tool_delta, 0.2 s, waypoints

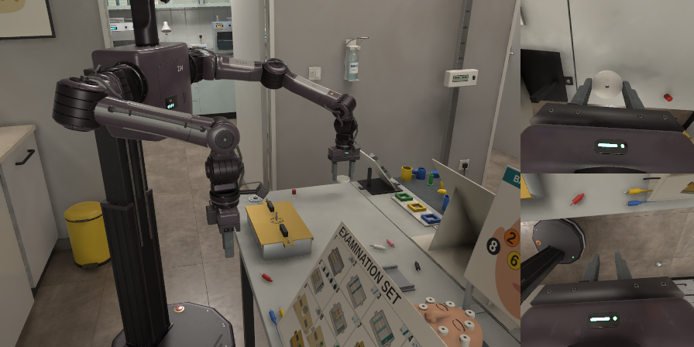R -92 546 868, 0 100 0, 22 0 -97, 28. L 302 633 1497, 0 100 0, -98 0 -21, 55. Base. Camera 709, -1 38 93, 100 3 0

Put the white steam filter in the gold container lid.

R500500500500500500500 L517521463500500500497 B500500500
